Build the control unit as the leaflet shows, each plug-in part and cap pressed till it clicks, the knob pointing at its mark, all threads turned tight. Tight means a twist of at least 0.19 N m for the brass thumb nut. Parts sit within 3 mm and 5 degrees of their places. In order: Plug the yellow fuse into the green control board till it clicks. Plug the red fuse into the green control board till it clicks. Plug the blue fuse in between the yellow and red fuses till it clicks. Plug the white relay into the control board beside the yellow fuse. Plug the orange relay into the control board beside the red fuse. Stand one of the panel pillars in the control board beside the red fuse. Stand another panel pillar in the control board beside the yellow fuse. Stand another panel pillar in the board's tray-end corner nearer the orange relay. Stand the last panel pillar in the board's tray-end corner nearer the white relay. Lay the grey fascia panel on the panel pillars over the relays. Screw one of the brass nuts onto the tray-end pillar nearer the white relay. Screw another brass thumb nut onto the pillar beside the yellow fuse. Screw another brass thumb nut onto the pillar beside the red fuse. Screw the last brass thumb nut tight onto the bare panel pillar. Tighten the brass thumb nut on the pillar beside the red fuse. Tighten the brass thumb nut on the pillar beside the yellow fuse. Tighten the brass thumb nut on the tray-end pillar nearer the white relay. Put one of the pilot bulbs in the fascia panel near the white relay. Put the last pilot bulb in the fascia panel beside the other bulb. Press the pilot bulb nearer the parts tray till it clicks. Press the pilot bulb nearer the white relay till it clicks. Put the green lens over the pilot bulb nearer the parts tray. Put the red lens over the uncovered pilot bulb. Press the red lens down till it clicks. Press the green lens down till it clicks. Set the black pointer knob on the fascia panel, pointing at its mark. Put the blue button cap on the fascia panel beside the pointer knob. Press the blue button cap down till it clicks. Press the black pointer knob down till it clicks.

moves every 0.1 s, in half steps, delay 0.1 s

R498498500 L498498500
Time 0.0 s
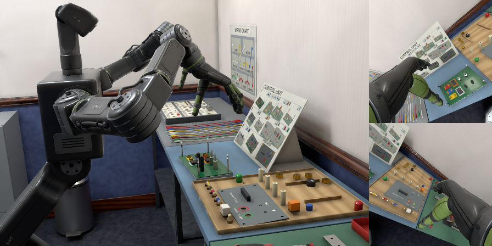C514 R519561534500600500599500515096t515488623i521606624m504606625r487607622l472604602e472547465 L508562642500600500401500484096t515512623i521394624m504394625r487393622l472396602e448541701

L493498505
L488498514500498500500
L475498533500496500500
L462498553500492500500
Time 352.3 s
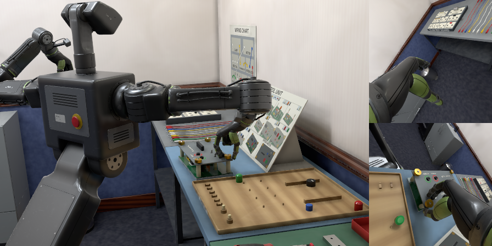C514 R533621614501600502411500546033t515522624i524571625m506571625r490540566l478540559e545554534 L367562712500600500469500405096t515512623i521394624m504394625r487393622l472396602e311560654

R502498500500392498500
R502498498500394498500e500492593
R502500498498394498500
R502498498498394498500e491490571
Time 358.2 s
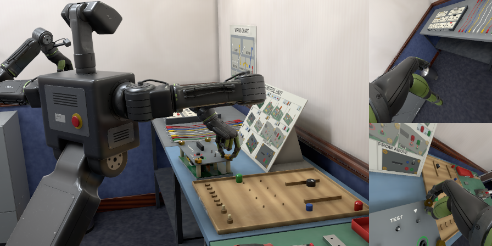C514 R533621614500600502590501456019t514529624i524563625m506563625r489543556l478542551e546554561 L367562712500600500469500405096t515512623i521394624m504394625r487393622l472396602e311560653

Rt501493500i500507500m500508500r500499501l500499501
Rt501493500i500507500l500500503
Rt501496500r500498506l500499503
Rm500501500r500499504l501497504
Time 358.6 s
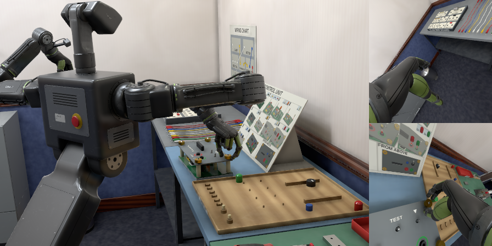C514 R533621614500600502590501456033t514522624i524570625m506571625r490542557l478541553e546554561 L367562712500600500469500405096t515512623i521394624m504394625r487393622l472396602e311560653

R500494498r500498507l501498505
R500482498r500499505l500500503e498476502
R500470498r500499504l500501503e496458501
R500466498l501500502e494452501
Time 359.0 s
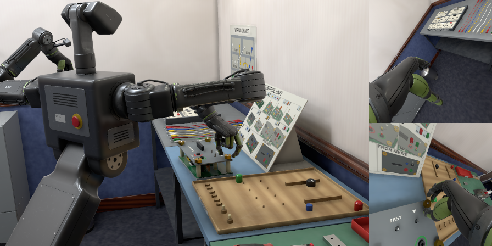C514 R533618614500600502590501456035t515522624i524572625m506571625r490540564l478539558e546552561 L367562712500600500469500405096t515512623i521394624m504394625r487393622l472396602e311560653

R500472498r500500501l501500501e496464497
R502484498l501500501e498484498
Re500496498
hold
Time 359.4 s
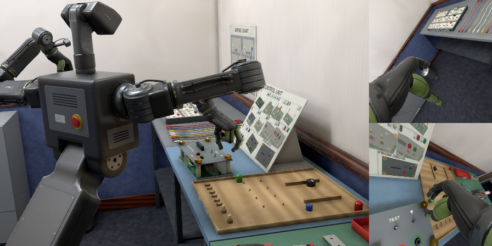C514 R533614614500600502590501456035t515522624i524572625m506571625r490540566l479539559e545545561 L366562712500600500469500405096t515512623i521394624m504394625r487393622l472396602e311561654

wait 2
Rt500494501i498508502m499493496
Rt500483502i496520502m499481482
Rt500472500i495529500m499473463
Rt500472498i494525497m501480456
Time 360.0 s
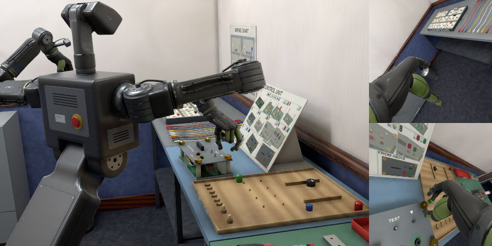C514 R533614614500600502590501456041t515516625i523580627m505563620r490540566l479539560e545545561 L367562712500600500469500405096t515512623i521394624m504394625r487393622l472396602e311561654

Ri494515496m501492469
Rm501498488
Ri498502499m500500495
hold
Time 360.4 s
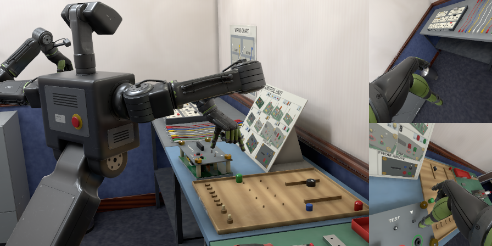C514 R533614614500600502590501456070t515489623i515605624m506543577r490540566l479539560e545545561 L367562712500600500469500405096t515512623i521394624m504394625r487393622l472396602e311561654

Rm500501498
hold
Rt500503501i500499501
R500490498
R500480498t500503501e496482499
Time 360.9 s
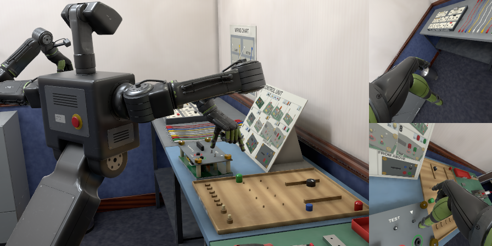C514 R533614614500600502590501456069t515489623i515603624m506544575r490540566l479539560e545545561 L367562712500600500469500405096t515512623i521394624m504394625r487393622l472396602e311561654

R500478500500492500500t500514501i500489501e497478495
R500488498500482500500i500485501e498486490
R503498496500474500500t500511500i500486501
R502502498500472500500t500508499i500489500
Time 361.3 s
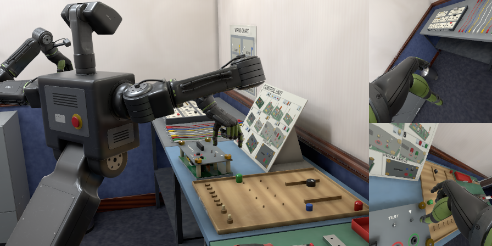C514 R533610614501600502593500464050t515502625i515591626m506544575r490540566l479539560e545541559 L366562712500600500469500405096t515512623i521394624m504394625r487393622l472396602e311560654

R500504498500472500500t500510500i500489500
R500504498500470500500t500512500i500490500
R500504498500470500500t500511500i500489500
R500504498500470500500t500509500i500495500
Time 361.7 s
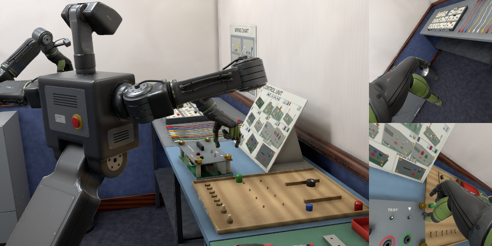C514 R533611614501600502599500485032t515514625i515578626m506544575r490540566l479539560e545542555 L367562712500600500469500405096t515512623i521394624m504394625r487393622l472396602e311561654

R500504498500470500500t500498500
R502504498500472500500t501504499i501493499m500500499r500500499l500500499
R500504498500472500500t500503500i500498500m500500499r501500500l500499500
R500504498500470500500t500507499i500494499r500500499e498498471
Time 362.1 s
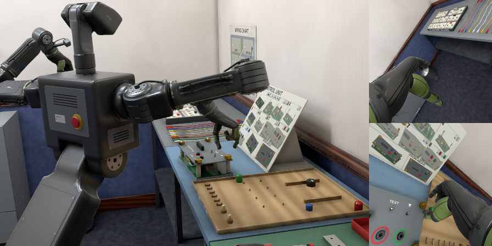C514 R533612614501600502600499507024t515519624i516571625m506544574r490540566l479539559e546543549 L367562712500600500469500405096t515512623i521394624m504394625r487393622l472396602e311561654

R500504498500470500500t500499500i499501500m500500501r500500501l500500501
R502502498502472500500t500501500m500500501
R500502498502472500500t500499500
R500504498500470500500i500501500
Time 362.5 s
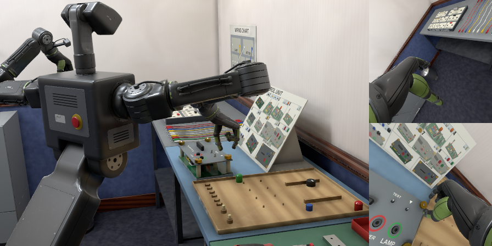C514 R533613614501600502596499529021t515521624i515571625m506543574r490540566l478539560e546544542 L367562712500600500469500405096t515512623i521394624m504394625r487393622l472396602e311561654

R502504500500470500500
R502504500500470500500
R500504498500472500500
R500504498500472500500e496520461
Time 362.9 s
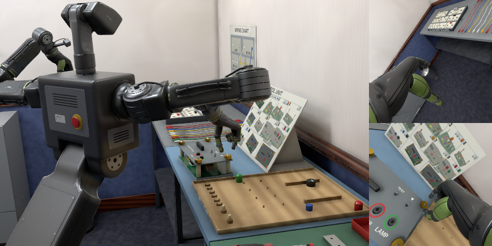C514 R533614614501600502587498550021t515521624i515571625m506544574r490540566l478539560e545546535 L367562712500600500469500405096t515512623i521394624m504394625r487393622l472396602e311561654

R500504498500470500500
R500504498500470500500
R500508500500476502500
R502512500500482502500
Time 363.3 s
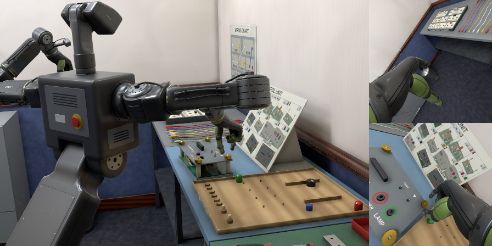C514 R533615614501600502574498567021t515521624i515572625m506544574r490540566l478539560e543550527 L367562712500600500469500405096t515512623i521394624m504394625r487393622l472396602e311560654

R502510498500488500500
R500504498
R500500500
hold
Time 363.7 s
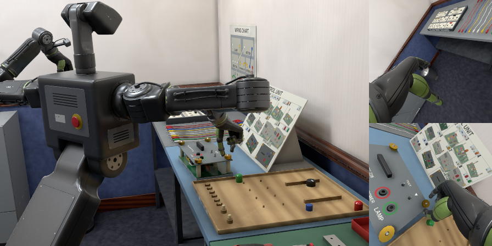C514 R533617614501600502569498572021t515521624i515572625m506544574r490540566l478539560e543551525 L367562712500600500469500405096t515512623i521394624m504394625r487393622l472396602e311560654

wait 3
R502500500
hold
R500500500
R500500500
hold
hold
R502508500502498500500
R502516500502496500500
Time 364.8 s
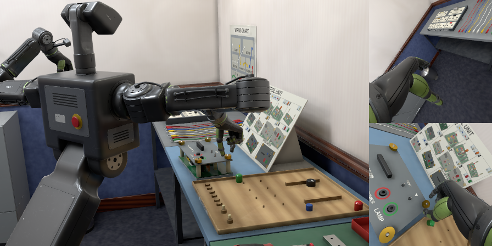C514 R533617614501600502569498572021t515521624i515572625m506544574r490540566l478539560e543551525 L367562712500600500469500405096t515512623i521394624m504394625r487393622l472396602e311560654

R500518498
R500514500500498500500
R500510500
hold
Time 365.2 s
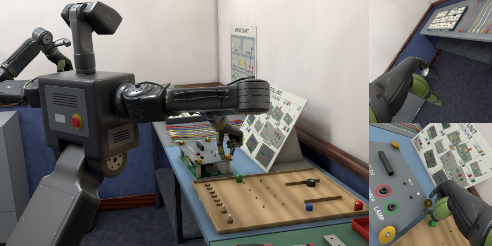C514 R533620614501600502568498574021t515521624i515572625m506544574r490540566l478539560e543553525 L367562712500600500469500405096t515512623i521394624m504394625r487393622l472396602e311560654

hold
Rt500507500i500494500
Rt500502500i500499500
Rt501507499i501493499m500500498r500500498l501500498
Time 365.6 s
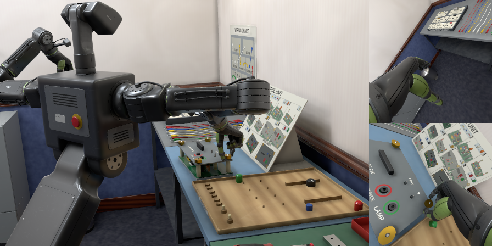C514 R533621614501600502567498574017t515524624i515569625m506544574r490540566l478539560e543553525 L367562712500600500469500405096t515512623i521394624m504394625r487393622l472396602e311560654

Rt500503500i500495500m500500499r500500499l501500500
Ri500496500m500500501
Rt499499501i499502501m500500501r500500501
Rt500502499i500497499l500500499
Rt500506498i500494498m500500497r500500497l500500497
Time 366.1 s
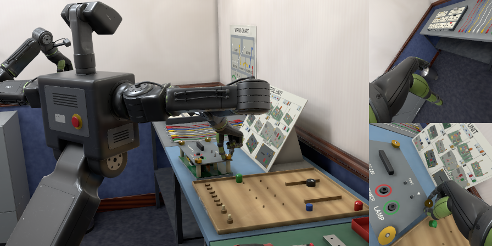C514 R533621614501600502567498574013t515527624i515566626m506543574r490540566l479539560e543553525 L367562712500600500469500405096t515512623i521394624m504394625r487393622l472396602e311560654

R502498498500502500500t501508498i501491498
R502498498502514500500t500507499m500500497l501500497
R502498500502526500500m500500497r500500497l501501498
R502498500500530500500t500507499m500500497l501501498
R502498498500530500500m500500497r500500497l500500498
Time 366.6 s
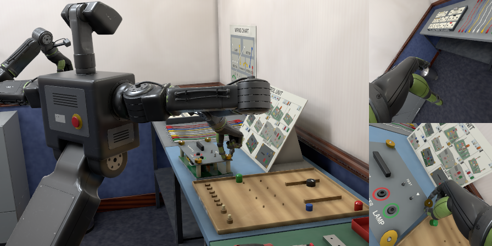C514 R533621614500600503574498567011t515528624i516564625m506544571r490540562l479539556e544553528 L367562712500600500469500405096t515512623i521394624m504394625r487393622l472396602e311560654

R500498498500530500500m500500497r500500497l500500498
R500498500500528500500
R500498500500518500500t503507498m500500497r500501498l500501498
hold
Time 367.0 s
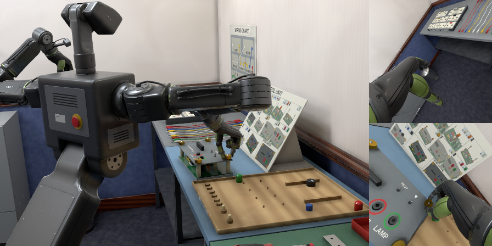C514 R533621614501600503587498549010t513529624i516564625m506544567r490540559l479540553e545552535 L367562712500600500469500405096t515512623i521394624m504394625r487393622l472396602e311560654

hold
R502498498500506500500t504511497i501490497m500501499r499501499l500501499
R502498498500514500500t505522493i503479492r499502500l500501500e501492520
R500498500500516500500t506534485i506468484
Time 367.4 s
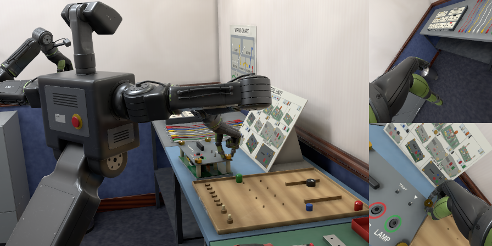C514 R533621614501600503589498545010t514529624i516564625m507544565r490541558l479541552e546552536 L367562712500600500469500405096t515512623i521394624m504394625r487393622l472396602e311560654

R500498500500516502500t508542478i508461477r500501499
R500498500500516502500t509545474i509458474m500500499r500501499l500500499
R502498498500516500500r500501498
R502498498500518500500t511544476i509459475
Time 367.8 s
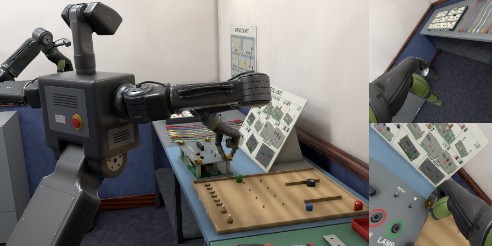C514 R533621615500600503594499534008t512531623i516562625m507545564r490542557l478542552e546551541 L367562712500600500469500405096t515512623i521394624m504394625r487393622l472396602e311561654

R502498498500518500500t511541477i508460476
R502498498500516500500t511539480i507463479
R502498498500516500500t511536483i506466483m500501499
R502498498500518500500t511533485i505469485
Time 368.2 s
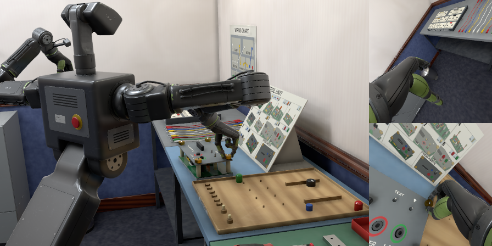C514 R533621615500600503597499522008t511531623i516562625m507545563r490543556l478542551e547551545 L367562712500600500469500405096t515512623i521394624m504394625r487393622l472396602e311561654

R502498498500516500500t512532486i505471486
R502498498500510500500t511530487i504472487
Rt511529488i504473488
hold
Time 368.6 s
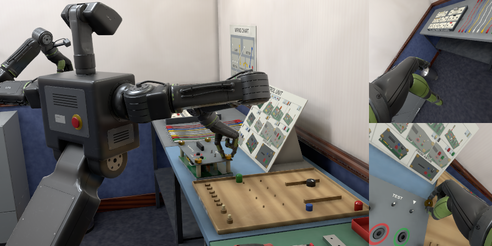C514 R533621614501600503599499512009t513530623i516562625m507546562r490543556l478542551e547551548 L367562712500600500469500405096t515512623i521394624m504394625r487393622l472396602e311561654

Rt510531487i504472487
Rt511533485i505471486
R500498500500508500500
R500498498500514500500
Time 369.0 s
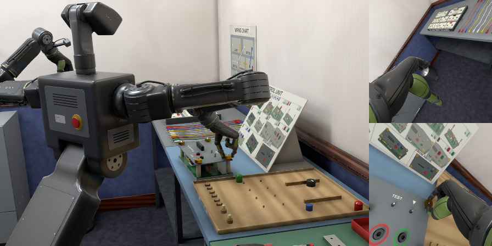C514 R533621614501600503599499512009t513530624i516562625m507545562r490543556l478542551e547551548 L367562712500600500469500405096t515512623i521394624m504394625r487393622l472396602e311561654

R500498500500516500500e502494516
R500498500500516500500t510534484i506470486
R500498500500518500500
R500498498500518500500
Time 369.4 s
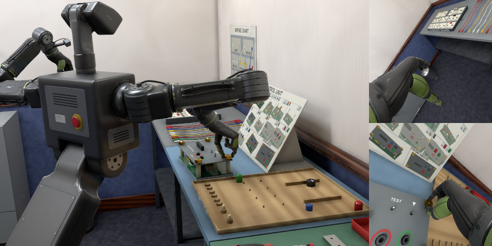C514 R533621614501600503600499502009t514530624i515562625m507545562r490543556l478542551e547551551 L367562712500600500469500405096t515512623i521394624m504394625r487393622l472396602e311560654

R502498500500518500500
R502496500500516502500
R500496498500516500500
R500498498500518500500
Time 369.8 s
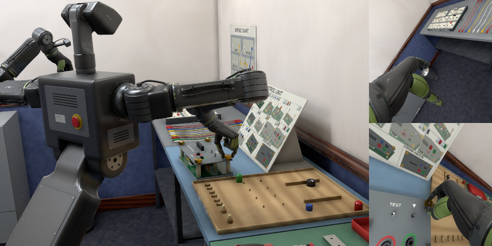C514 R533621615500600503599500489009t513530624i516563625m507545562r490543556l478542551e547551554 L367562712500600500469500405096t515512623i521394624m504394625r487393622l472396602e311561654

R500498500500518500500
R500496498500516500500t512533485i506471486
R500496498500510500500
hold
